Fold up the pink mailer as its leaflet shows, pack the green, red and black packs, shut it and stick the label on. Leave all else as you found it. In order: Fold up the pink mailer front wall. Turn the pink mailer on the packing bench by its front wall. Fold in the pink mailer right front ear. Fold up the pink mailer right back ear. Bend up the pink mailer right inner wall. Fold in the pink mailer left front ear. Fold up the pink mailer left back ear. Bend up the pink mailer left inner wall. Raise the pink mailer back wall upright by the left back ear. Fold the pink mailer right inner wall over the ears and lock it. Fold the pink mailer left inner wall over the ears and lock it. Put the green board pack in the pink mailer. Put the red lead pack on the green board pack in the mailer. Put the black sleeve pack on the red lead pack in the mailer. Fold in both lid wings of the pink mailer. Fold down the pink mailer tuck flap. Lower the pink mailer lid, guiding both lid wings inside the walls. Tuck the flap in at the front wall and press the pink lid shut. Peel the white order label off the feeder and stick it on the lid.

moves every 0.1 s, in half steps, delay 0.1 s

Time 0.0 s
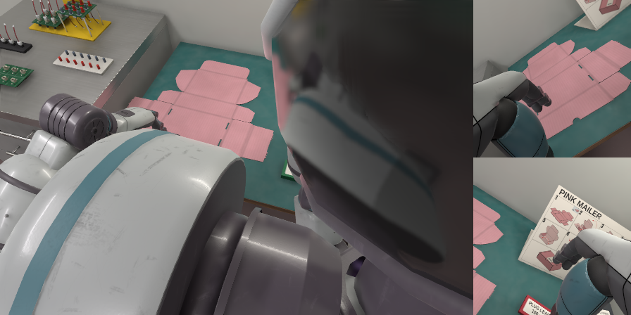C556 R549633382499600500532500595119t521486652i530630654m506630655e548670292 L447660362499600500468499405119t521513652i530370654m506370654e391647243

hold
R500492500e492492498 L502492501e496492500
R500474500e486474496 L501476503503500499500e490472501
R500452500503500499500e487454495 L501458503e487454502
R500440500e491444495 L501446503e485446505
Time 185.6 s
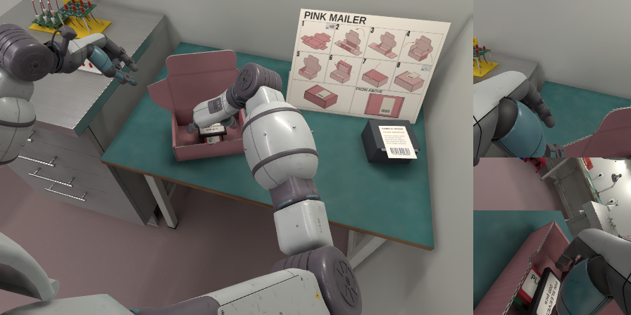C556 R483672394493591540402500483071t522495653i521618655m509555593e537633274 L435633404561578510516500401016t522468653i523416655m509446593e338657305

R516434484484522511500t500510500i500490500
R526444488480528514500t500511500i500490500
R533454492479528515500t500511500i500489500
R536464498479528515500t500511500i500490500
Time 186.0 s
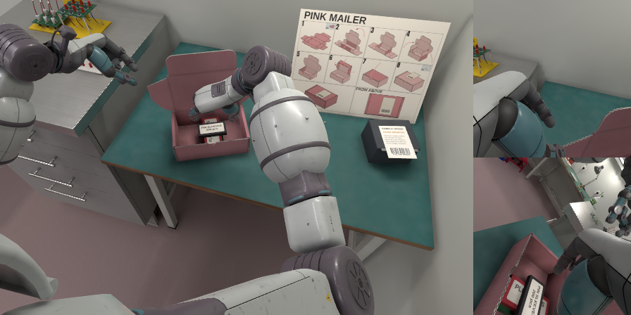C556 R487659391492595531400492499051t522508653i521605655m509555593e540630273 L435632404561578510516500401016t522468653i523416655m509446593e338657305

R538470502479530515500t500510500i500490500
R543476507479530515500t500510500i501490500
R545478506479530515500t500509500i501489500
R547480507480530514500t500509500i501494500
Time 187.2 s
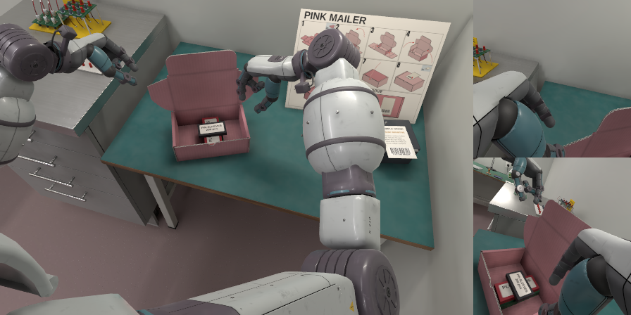C556 R514646393469595499428478566018t522531653i523584655m509555593e547624272 L435633404561578510516500401016t522468653i523416655m509446593e338657305

R538484514480530514500t500501500
R533482522480530514500
R527482528480530514500
R519482539480528514500
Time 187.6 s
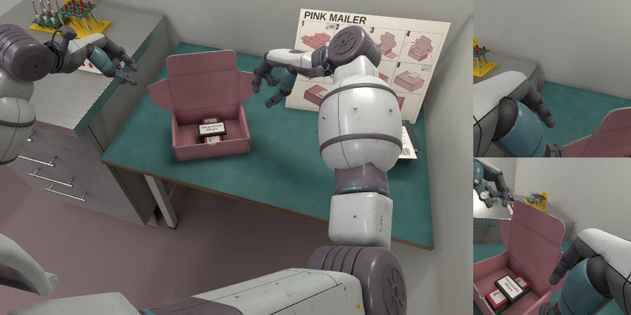C556 R521642396458590492447482583017t521532653i523584655m509555593e548621274 L435632404561578510516500401016t522468653i523416655m509446593e338657305

R511486548480528514500m500500499
R502484559480530514500
R498484566480530514500 L500502500
R494482569481530512500 L504512500500502500500
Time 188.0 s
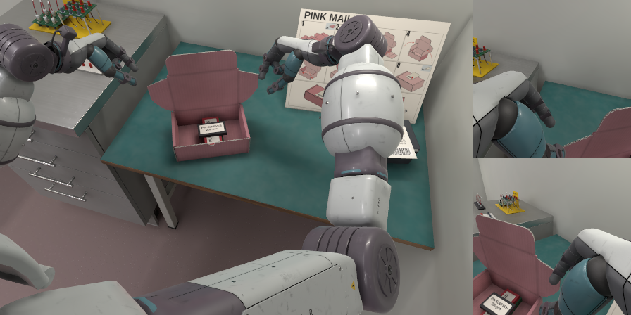C556 R523638407447584489467492594017t522532653i523585655m509555593e545619283 L435633404561578510516500401016t522468653i523416655m509446593e338657305

R494484564482528510500 L508520502500504500500
R494490541489518507500 L506516501
hold
L501500498
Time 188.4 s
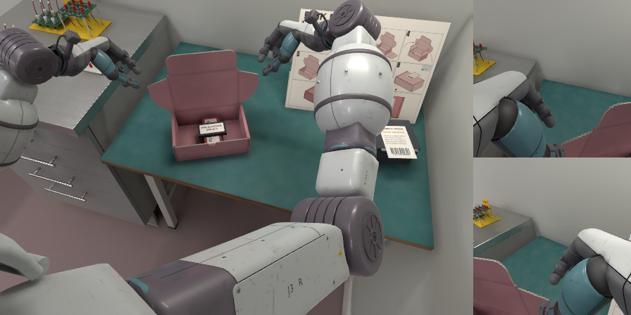C556 R521635418439578488482501598017t522532653i523585655m509555593e542617291 L436636404561578509514500401016t522468653i523416655m509446593e338657304

hold
hold
hold
R501502503
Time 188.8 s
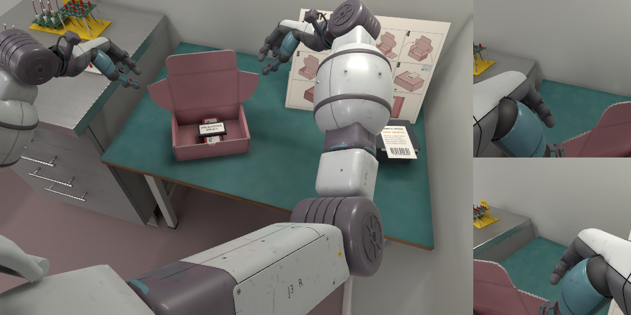C556 R521635418439579489483500598017t522532653i523585655m509555593e543617290 L436635404561578509514500401016t522468653i523416655m509446593e338657304

L499500502
hold
hold
hold
R491520499t500503500i500497500 L515520502t500497500i500504500
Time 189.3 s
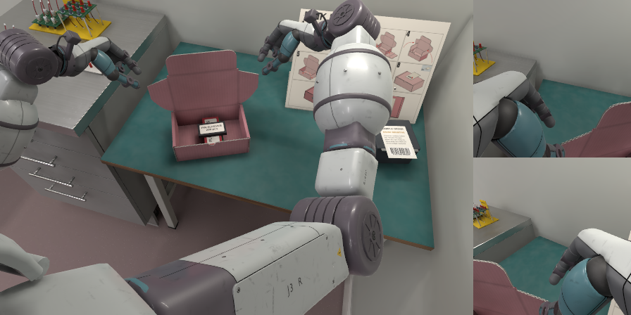C556 R522635418439579489483500598017t522532653i523585655m509555593e542617290 L436635404561578509514500401016t522468653i523416655m509446593e338657304

R481538500500498500500t500505500i500495500 L527538505t500495500i501505500
R476544497500496500500 L532542505i501505500
R478530498t500504500i501495500 L526530506t500496500i501505500
R479524497t500504500i501495500 L523526504500500500500t500497500i500505500e507500497
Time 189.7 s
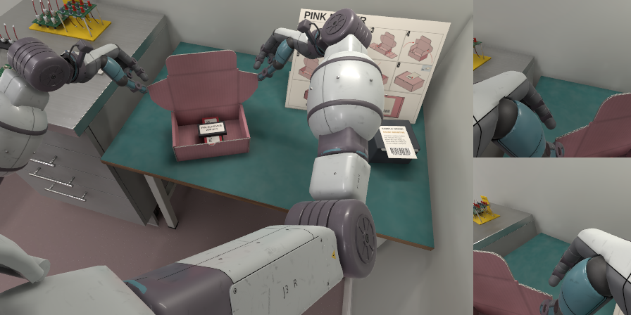C556 R518642418439579488481500598010t522536653i523580655m509555593e540620290 L441642405561579509514500401010t522463653i524421655m509446593e342658303

R480528495500502500500t500504500i501495500 L519528500t500497500i500505500e508502495
R489518496500508500500t499504500i500495500 L512518500500494500500t499497500i500505500e515506490
R497508498500514500500t499504500i500495500 L504508498500486500500t500496500i501505500e521510485
R501498498500518500500t499504500i500495500 L502498497500482500500t500496500i501505500e518504490
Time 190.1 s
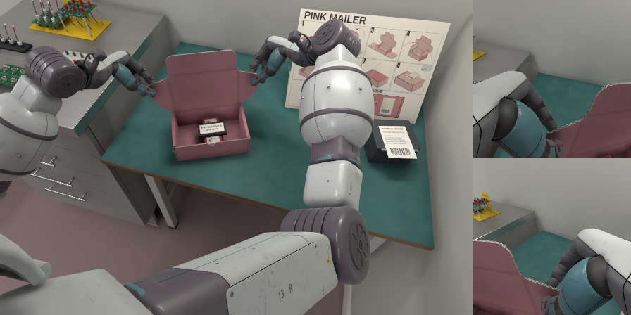C556 R514647417439579490484500599003t521541653i524574655m509555593e539623286 L444647405561579510517500401003t521460653i524427655m509446593e344659301

R500500496500518500500t500505500i501495500 L502498497500482500500t500496500i501505500e509502496
R500500496500518500500t500505500i500495500 L501500498500484500500t500496500i501505500e504500500
R499502497500518500500t501505500i501495500 L499502497500484500500t499496500i500505500e503500502
R500498500500518500500t500505500 L501500498500484500500t500496500e504498505
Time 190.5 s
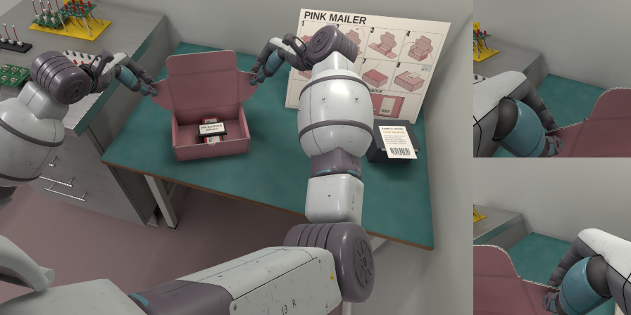C556 R515647417439579498498500600000t521546653i524568655m509555593e540626281 L444646405559578518529500404000t522455653i525432655m509446593e346660300

R500500496500520500500t500502499 L502502497499482502500t500501500i500502499e506498506
R502500489500526500500t501506497i501493497m500500498 L502502492499474502500t501497499i501506498m500500499e512498507
R500502484500532500500t502510496i502488495m500499496 L507502485499466502500t501492497i502509497m500501496e516498508
R501500479502536501500t502512496 L510502480500464500500t502486496i502509497e523498512
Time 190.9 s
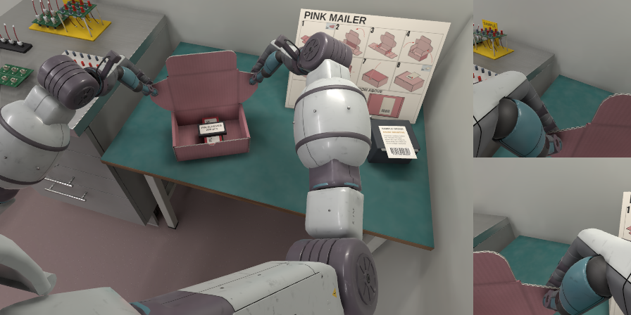C556 R515646416439579508515501599000t521547653i525566655m509555592e541629273 L444646404556578527544500410000t521456654i525437654m509446593e348659301

R497500477502536501500m500500496 L512500479500464500500i501507497m500500496e527496516
R493502477500536500500t502511497m500500496 L514502480499464502500m500500496e534494521
R489498479500534500500t503509497i502488496m500500496 L516500481499464502500t502488496m500500496e550496509
R482502475500532500500m500500496e473536463 L522502478499466502500m500500496e566502495
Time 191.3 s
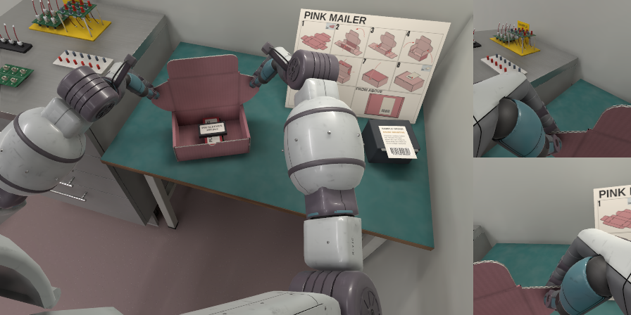C556 R515646412444579525540500592000t520550652i525567655m509554586e540634263 L446646401547578541566500425000t520455653i525437654m509446587e354659304

R476504469500530500500 L532502475499470502500e576504490
R470504468500524500500m500500496 L539500477499476502500m500500496e571500494
R467502473500518500500t506505499m500500496 L543500483500480500500e565496497
R461506479499512502500 L543502491500484500500m500500496
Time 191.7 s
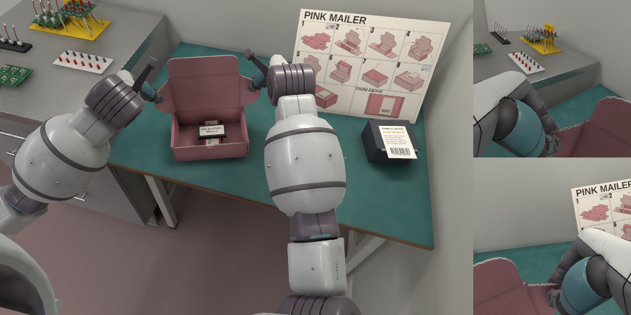C556 R512646406450579536558499582000t518553651i525569656m509554582e534641256 L450646396537578550580500440000t522455653i525437655m509446583e367659302

R459508483499510502500m500501498 L539504493499488502500
R463512480500508500500 L538508488500494500500t497485496m500499498
R472516476503504499500 L535516481502498501500
R484524469 L526522472504502500500
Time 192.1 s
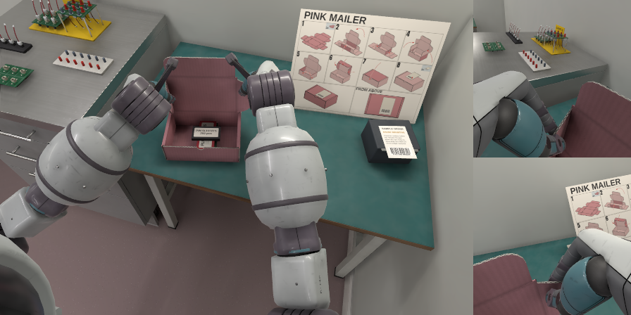C556 R507646402453578541564499576000t519553651i525569656m509555579e530645251 L456647395532578554586501448000t526459654i525434655m509445579e375659300

R493532465503498502500t506503499m500501500 L521528468504504500500
R497540466503498502500 L518534466503504499500t495483495m500499499e486512477
R500550469503498502500 L517538471503506499500
R501556475503500502500t502508498 L517540475504506500500
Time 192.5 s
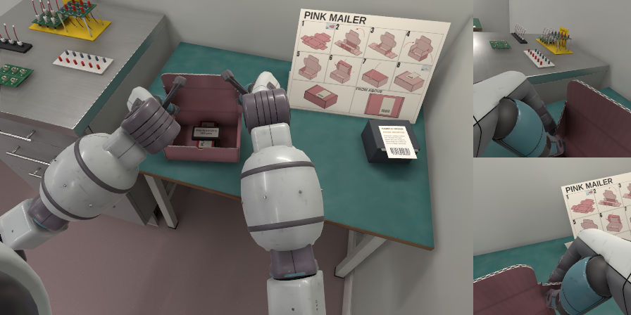C556 R506649395453576544565496576000t520549652i526567655m509556579e529647241 L458651387530576558586504450001t526460655i524432656m509444579e373661295

R502556478504500500500 L515540479503506502500t494483494i502513495
R498560480503498499500 L514542480503506502500
R498560485502498501500 L512540484
R497554493 L510528492500504500500
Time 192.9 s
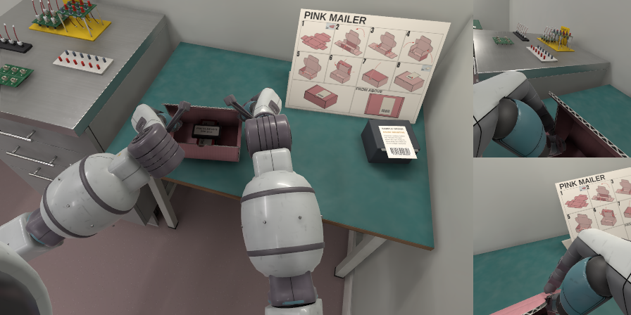C556 R507655390453573549564491576000t515545653i527564654m509556579e526648232 L459659383530574561586508449000t525459654i525433656m509444578e370663290

L511514502500504500500
Lt493484495i502512496
L509504508
hold
